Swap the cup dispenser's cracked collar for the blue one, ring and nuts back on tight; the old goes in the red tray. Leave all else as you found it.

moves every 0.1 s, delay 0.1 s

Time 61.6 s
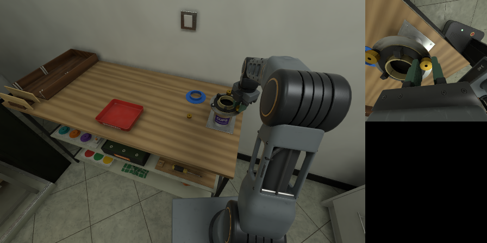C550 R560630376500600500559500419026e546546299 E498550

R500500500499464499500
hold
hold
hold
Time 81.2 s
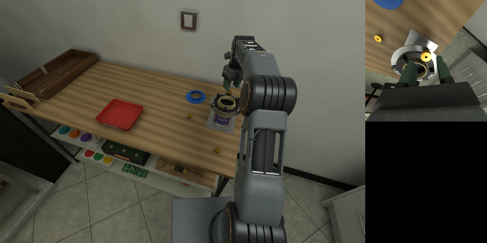C550 R555623404501600500592499539044e546562320 E498550

R500510501500518501500
R500513502500519501500
R500513501500516500500
R500511500500509500500
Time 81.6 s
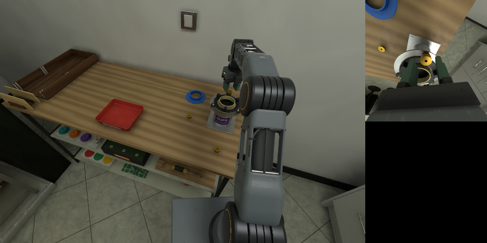C550 R555627404500600500599500517040e546563321 E498550

R499508500500503500472
R500504500
hold
hold
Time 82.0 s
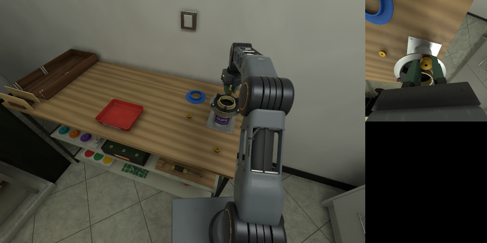C550 R555630404500600500599500512026e546564321 E498550

hold
hold
R500500501500475500500
R500500501500450499500
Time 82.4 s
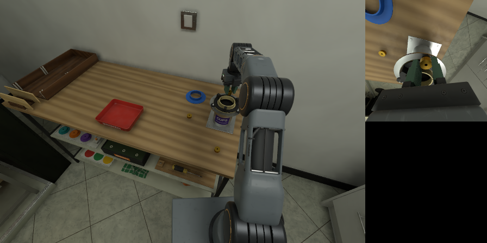C550 R555630404500600499599500515025e546564321 E498550

R499500501500440499500
R499500501500439499500
R499500501500439499500
R499500501500439499500
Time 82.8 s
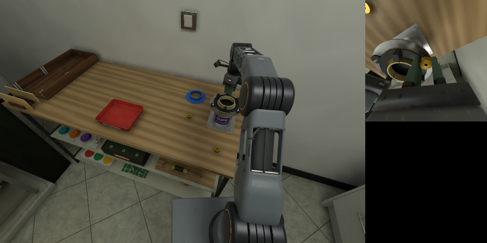C550 R555630404500600500552500585025e546564321 E498550

R499500501500439499500
R499500501499439499500
R499500501499439499500
R499500501500439499500
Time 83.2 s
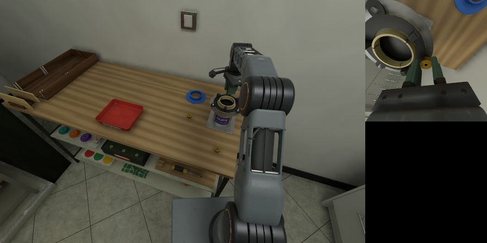C550 R555630404500600500466500594025e546564321 E498550

R499500500500439499500
R499500500500439499500
R499500500499440499500
R499500500499444499500
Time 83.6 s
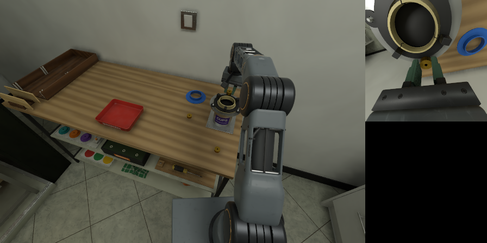C550 R555630404499600501405499532025e546563321 E498550

R499500500500464499500
R499500500500487499500
hold
hold
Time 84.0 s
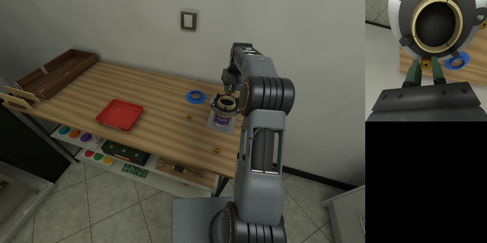C550 R555630404499600500401499490025e546564321 E498550

R499500500500501499510
R500501500500506500508
R500501500500527500500
R500500500500548500500
R500499500501558501500
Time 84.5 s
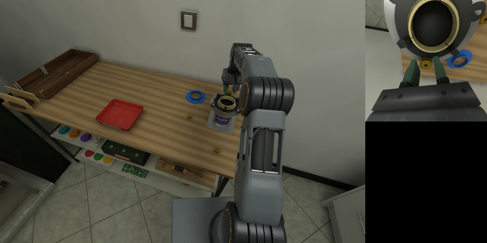C550 R555630404500600500400500506035e546564321 E498550

R500499500501560501500
R500500500500560501500
R500501500500560501500
R500500500501560501500
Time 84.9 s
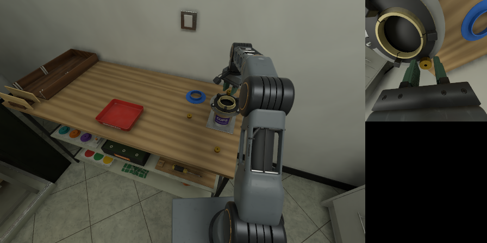C550 R555630404500600500441500580033e546564321 E498550

R500499499501560501500
R500500499501560501500
R501500500500560501500
R500500500500560501500
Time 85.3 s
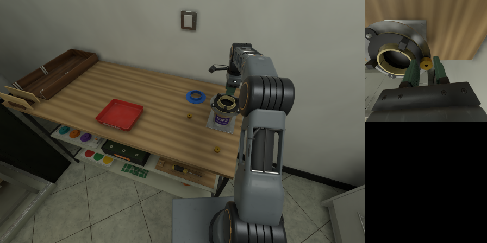C550 R555630404500600500514500599033e546563321 E498550

R500500500501560501500
R500500500501560501500
R500500500501556501484
R500500500500535501500
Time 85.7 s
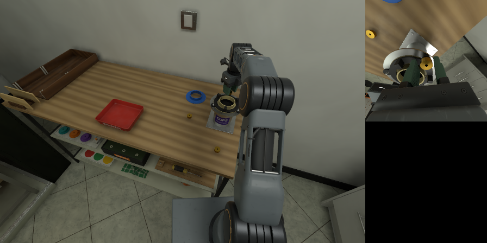C550 R555630404501600500586500551033e546564321 E498550

R500500500500507500500
R500500500500476500500
R500500500500452499500
R500500500500441499500
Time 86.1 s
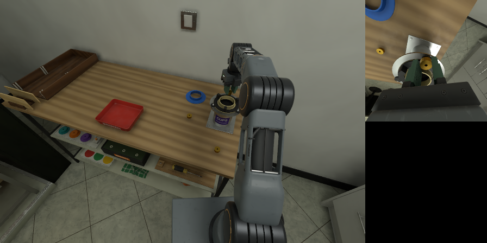C550 R555630404500600500596500526026e546564321 E498550

R500500500499440499500
R500500500499440499500
R500500500500439499500
R500500500500439499500
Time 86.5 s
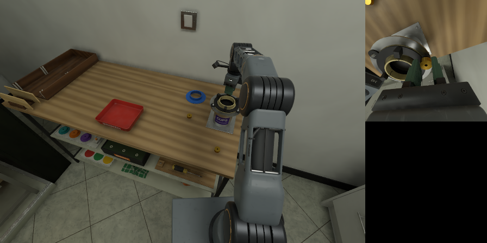C550 R555630404500600500541500591025e546564321 E498550

R500500500500440498500
R500500500500440498500
R500500500499440499500
R500500500499440499500
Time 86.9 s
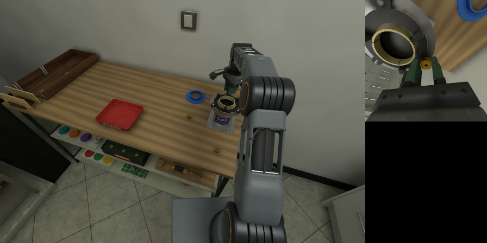C550 R555630404500600501465499594025e546563321 E498550

R500500500499439498500
R500500500499439498500
R500500500499440498500
R500500500500440498500
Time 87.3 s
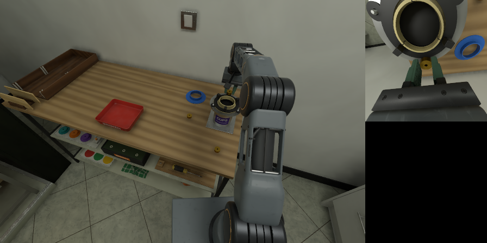C550 R555630404499600500402499520025e546564321 E498550

R500500500500439498500
R500500500500439498500
R500500500500440498500
R500500500500440498500
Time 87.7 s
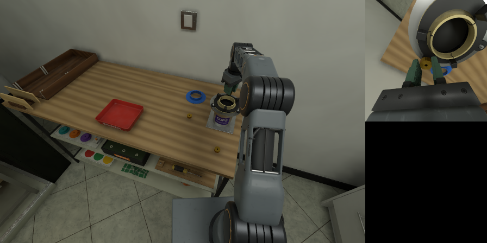C550 R555630404499600500417499445025e546564321 E498550

R500500500500439498500
R500500500500439499500
R500500500500440499500
R500500500500440499500
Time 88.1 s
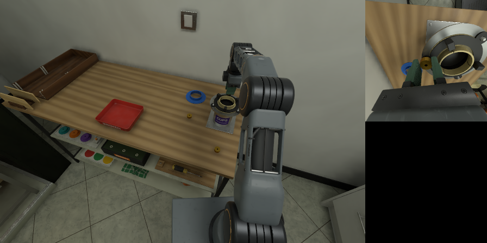C550 R555630404500600500503500400025e546564321 E498550

R500500500500440499500
R500500500500440498500
R500500500499443498500
R500500500499464499500
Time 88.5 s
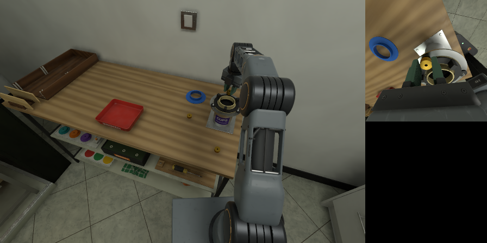C550 R555630404500600500579500439025e546563321 E498550

hold
R500500500500498500500
hold
hold
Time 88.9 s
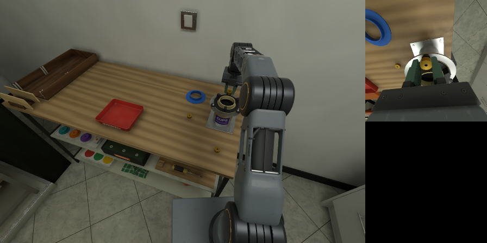C550 R555630404500600500595500467025e546564321 E498550

R500500500500501500510
R500501500500506500508
R500501500500526500500
R500501500500548500500
R500500500501558501500
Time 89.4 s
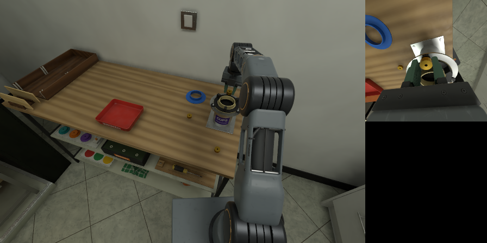C550 R555630404500600500588500452032e546564321 E498550

R500500500501560501500
R500500500500561501500
R500500500500561501500
R500500500501560501500
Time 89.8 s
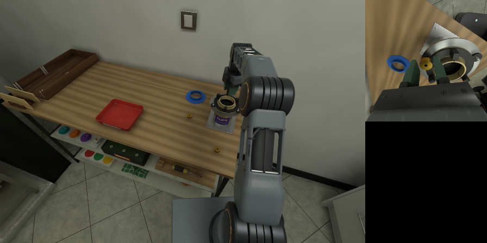C550 R555630404500600500519500402033e546564321 E498550

R500499500501560501500
R500500500500560502500
R500500500500560502500
R500500500500561501500
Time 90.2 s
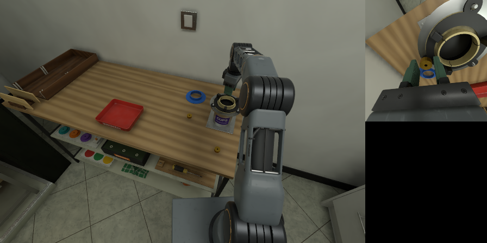C550 R555630404500600500444500417033e546564321 E498550

R500500500500561501500
R500500500501560501500
R500500500501560501500
R500500500500560501500
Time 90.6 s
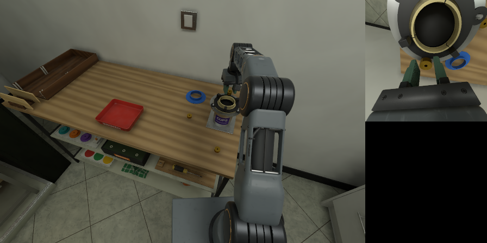C550 R555630404500600500400500503033e546563321 E498550

R500500501500560501500
R500500501501560501500
R500500500501561501500
R500500499500561502500
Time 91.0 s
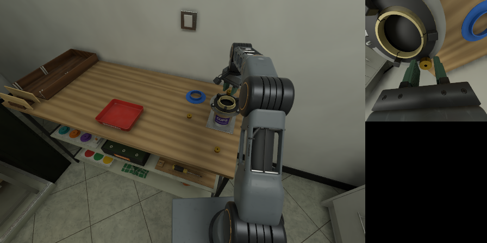C550 R555630404500600500440500580033e546564321 E498550

R501500500500560502500
R501500500501560501500
R500500500501560501500
R499499500500560501500
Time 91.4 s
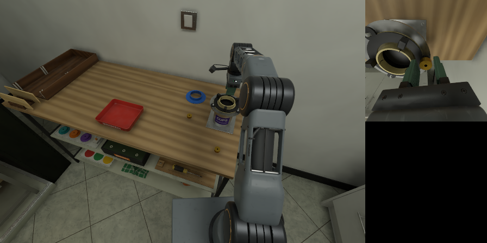C550 R555630404500600500525500597033e546564321 E498550

R500500500500561501500
R500500500500561501500
R500500500501556501484
R500500500501534500500
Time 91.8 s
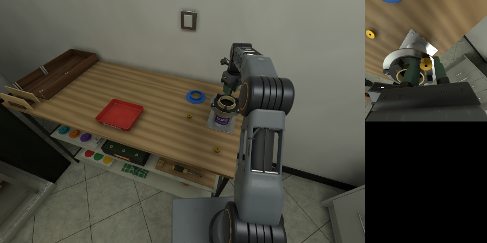C550 R555630404500600500591500541033e546564321 E498550

R500500500500507500500
R500500500500476500500
R500500500500452499500
R500500500499441499500
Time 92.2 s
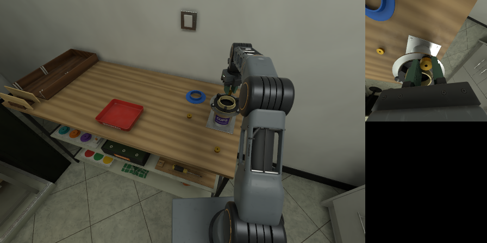C550 R555630404500600500598500518026e546564321 E498550

R500500500499439499500
R500500500500440499500
R500500500500440499500
R500500500500439498490
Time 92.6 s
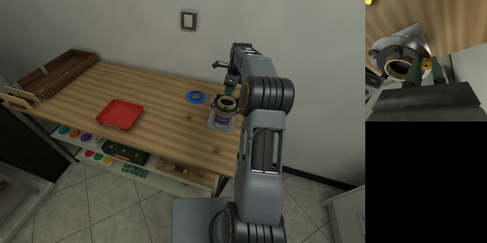C550 R555630404500600500541500591025e546564321 E498550

R500500500500439498500
R500500500500440499500
R500500500500440499500
R500500500499440498500
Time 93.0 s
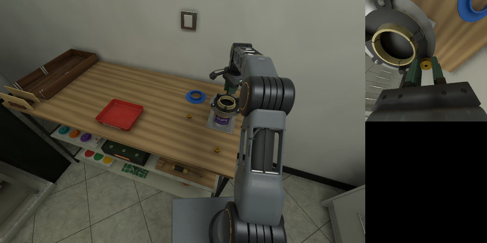C550 R555630404500600500454499589025e546563321 E498550

R500500501499439498500
R500500501499439498500
R500500501500440498500
R500499501500440498500
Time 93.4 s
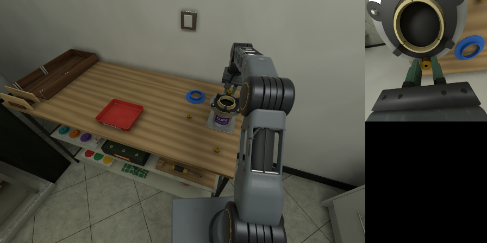C550 R555630404499600500402499519025e546564321 E498550

R500499501500439498500
R500499501500439498500
R500499500500440498500
R500499500500440498500
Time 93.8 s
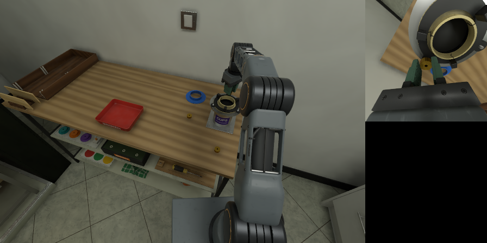C550 R555630404499600500417499444025e546564321 E498550

R500499500501440498500
R500499500501439499500
R500499500500439499500
R500499500500440499500
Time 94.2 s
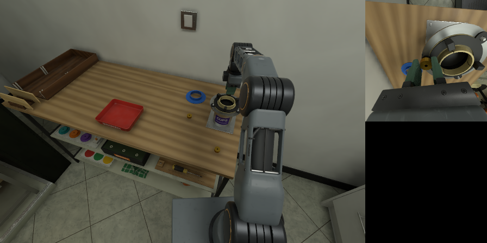C550 R555630404500600499503499400025e546564321 E498550

R500499500500440498500
R500499500500440498500
R500499500500444499500
R500499500499464499500
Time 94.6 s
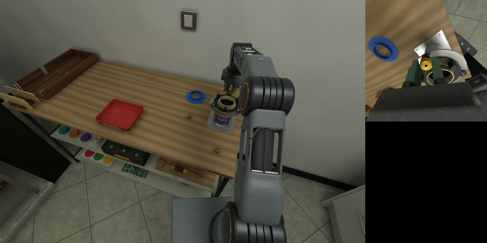C550 R555630404500600500579500439025e546564321 E498550

hold
R500499500500498499500
hold
hold
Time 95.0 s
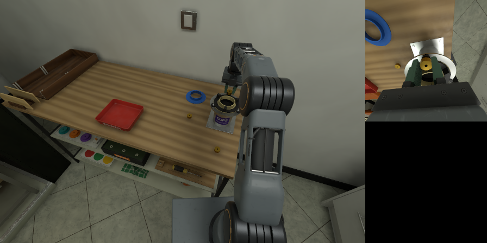C550 R555630404500600500595500467025e546564321 E498550

R500500500500501500510
R500500500500506500508
R500500500500526500500
R500501500500548501500
R500501500500558501500
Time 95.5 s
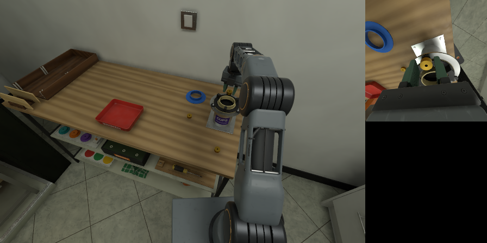C550 R555630404500600500583500444035e546564321 E498550

R500500500500560501500
R500500500501560501500
R500500500501560501500
R500500500500561501500
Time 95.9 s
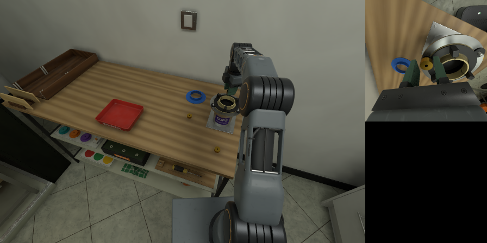C550 R555630404500600500520500402033e546564321 E498550

R500500500500561501500
R500500500500560501500
R500499500501560501500
R500500500501560501500
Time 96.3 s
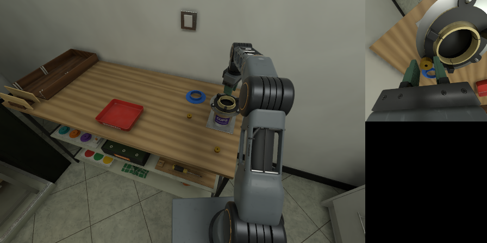C550 R555630404500600500427500431033e546564321 E498550

R500500500500560502500
R500500500500561502500
R500500500500561501500
R500500500501560501500
